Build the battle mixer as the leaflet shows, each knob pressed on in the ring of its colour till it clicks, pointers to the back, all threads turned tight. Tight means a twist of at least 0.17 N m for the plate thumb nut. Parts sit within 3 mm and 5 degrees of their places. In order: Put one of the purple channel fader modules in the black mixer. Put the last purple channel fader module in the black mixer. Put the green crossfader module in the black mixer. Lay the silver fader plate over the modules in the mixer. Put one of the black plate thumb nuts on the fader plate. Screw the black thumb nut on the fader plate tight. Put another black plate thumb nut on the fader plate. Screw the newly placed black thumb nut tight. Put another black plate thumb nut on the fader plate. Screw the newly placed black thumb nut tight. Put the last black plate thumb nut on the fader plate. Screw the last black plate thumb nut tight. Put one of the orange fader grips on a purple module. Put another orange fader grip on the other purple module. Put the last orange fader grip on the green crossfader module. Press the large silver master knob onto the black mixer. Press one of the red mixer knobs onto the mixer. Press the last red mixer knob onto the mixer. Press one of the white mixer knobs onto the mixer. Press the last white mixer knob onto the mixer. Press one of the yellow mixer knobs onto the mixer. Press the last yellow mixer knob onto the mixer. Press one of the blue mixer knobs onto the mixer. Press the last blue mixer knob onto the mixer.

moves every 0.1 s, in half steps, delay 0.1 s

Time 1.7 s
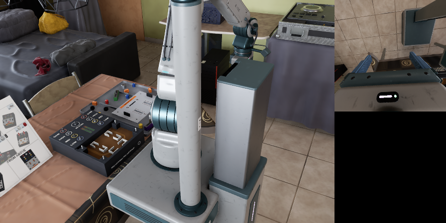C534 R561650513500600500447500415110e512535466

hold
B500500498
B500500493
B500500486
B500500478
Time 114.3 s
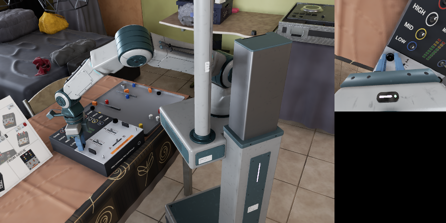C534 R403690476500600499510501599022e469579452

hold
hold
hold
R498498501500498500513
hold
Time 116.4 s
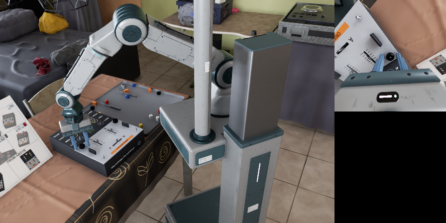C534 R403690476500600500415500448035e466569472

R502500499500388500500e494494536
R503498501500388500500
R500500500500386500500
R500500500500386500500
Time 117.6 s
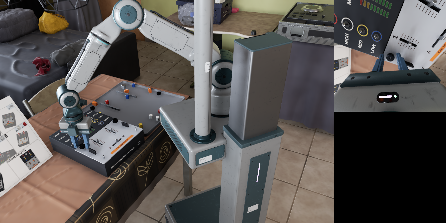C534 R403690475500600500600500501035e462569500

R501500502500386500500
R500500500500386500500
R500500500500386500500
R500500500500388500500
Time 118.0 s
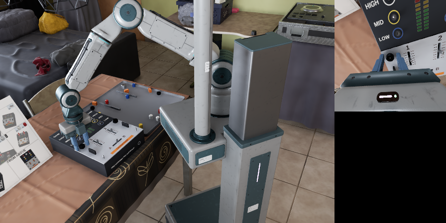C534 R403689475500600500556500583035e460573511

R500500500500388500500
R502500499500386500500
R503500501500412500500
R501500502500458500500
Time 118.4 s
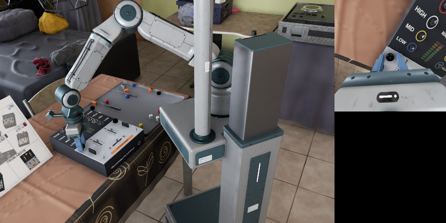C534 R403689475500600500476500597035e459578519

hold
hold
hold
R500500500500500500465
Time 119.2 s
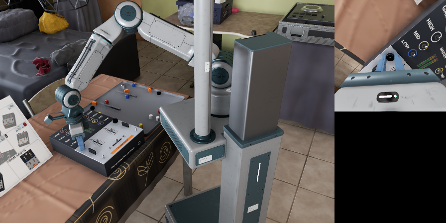C534 R403689475500600500466500594022e459578519

R500500500500572500500
R500500500500604500500
R500500500500614500500
R500500500500614500500e506476455
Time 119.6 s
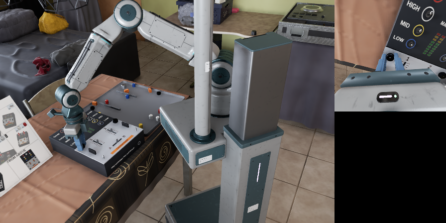C534 R403690475500600499522501598022e460576515

R501500502500614500500
R501500502501614502500
R501498502501614502500
R501498502500614500500
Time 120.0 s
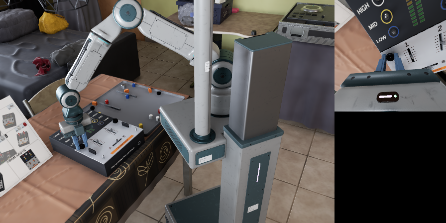C534 R403690475500600499589501546022e461571506

R501498502500614500500
R501498502500614500500
R501498502500614500500
R501498502500612500500
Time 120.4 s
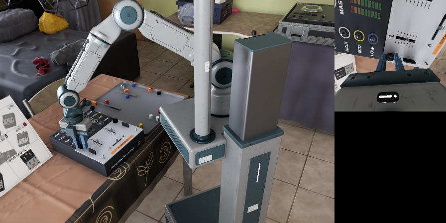C534 R403690475500600499588500452022e462568495

R500498500500612500500
R500498500500614500500e509498448
R500498500500614500500
R501498502500614500500
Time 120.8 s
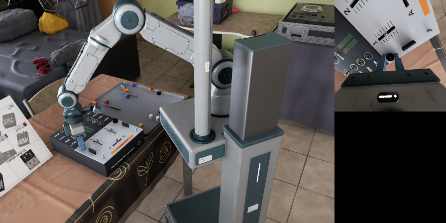C534 R403690475500600500531500405022e464568487

R501498502500614500500
R501498502500612500500
R501498502500612500500
R501498502500614500500
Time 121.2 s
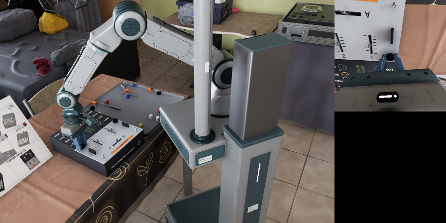C534 R403690475500600500448500414022e465568478

R501498502500614500500
R501498502500614500500
R501498502500614500500
R501498502500614500500
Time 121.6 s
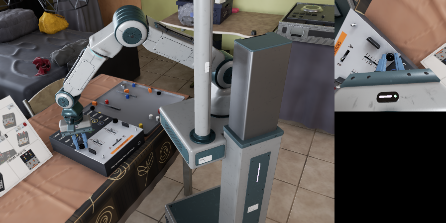C534 R403690476500600500401500484022e466570470

R500498500500614500500e510516454
R499498498500614500500
R497500499500616500500
R498500501501616502500
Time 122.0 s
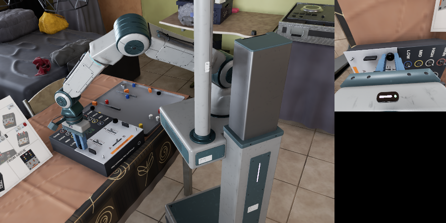C534 R403690475501600500423501564023e468574460

R499500503501614502500
R501500502500616500500e509524461
R501500502500616500500
R501500502500588500500
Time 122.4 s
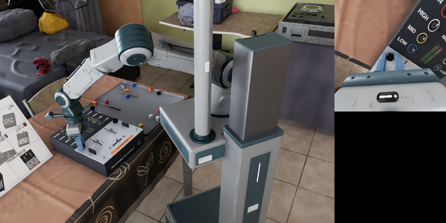C534 R403690476500600499499501600023e469578453

R501502502500542500500
R500502500500512500500
hold
hold
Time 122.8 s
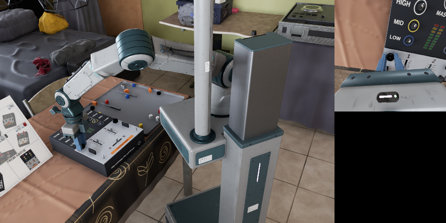C534 R403690476500600500529500596022e470580449

R501502502500500500513
hold
R500500500
hold
R502492499
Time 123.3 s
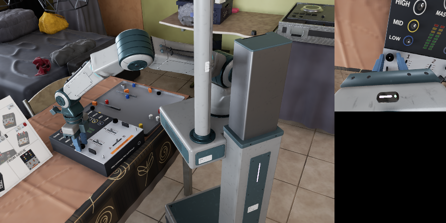C534 R403690476500600500529500596035e470581449

R502482499
R500468509500492500500
R497458523500478500500
R494466549500458500500
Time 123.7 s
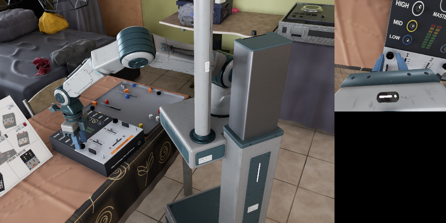C534 R403686476500600500527500596035e471578450

R488486576500434500500e478484554
R485502597500416500500
R485506608500404500500
R485504612500400500500
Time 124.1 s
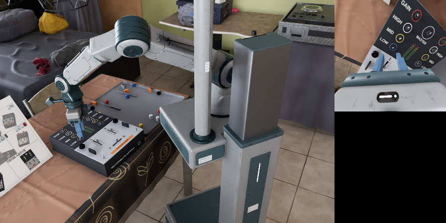C534 R401683491500600500481500598035e467574462

R484504615503400501500
R483504613501398502500
R485504612500398500500
R486506614500398500500
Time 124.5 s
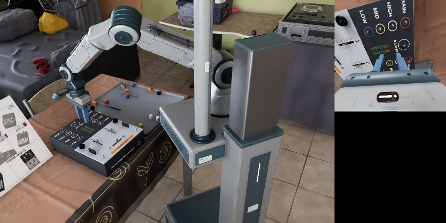C534 R397684516500600500418500558035e461573483

R485506612500398500500e485520593
R483506613500400500500
R484508610502400499500
R484516610501400502500
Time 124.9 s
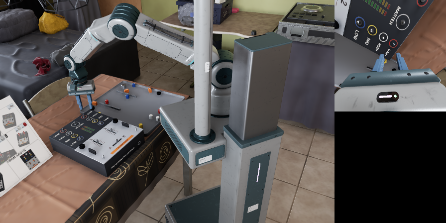C534 R394685541501600500401500484035e457577505

R486534605500404500500
R488548594500416500500
R488556571500434500500
R493548547501456502500
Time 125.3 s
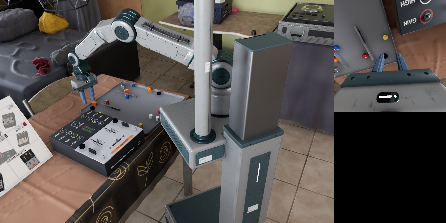C534 R391692564501600500435500424035e456588525

R495534528501474502500
R499518516501486502500
R500508504
hold
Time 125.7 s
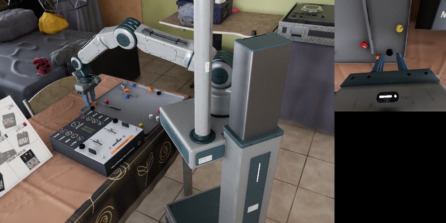C534 R390700571500600500455500411035e456597532

hold
hold
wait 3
R501506502
R502514504
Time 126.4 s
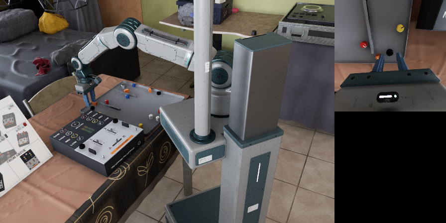C534 R390700571500600500455500411035e456597532

R502526504499498498500
R501532502
R501528502
R502518499
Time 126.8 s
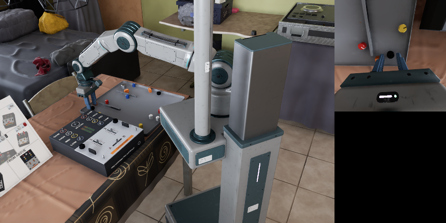C534 R390705572500600499456500410035e455601533

R500508500
hold
hold
hold
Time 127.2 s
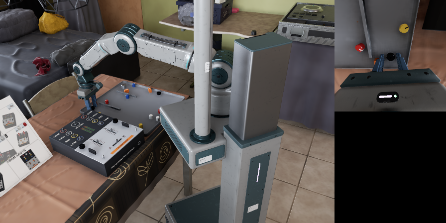C534 R390707572500600499456500410035e455603534

R502498499500500500466
hold
R500500500
hold
R500494500
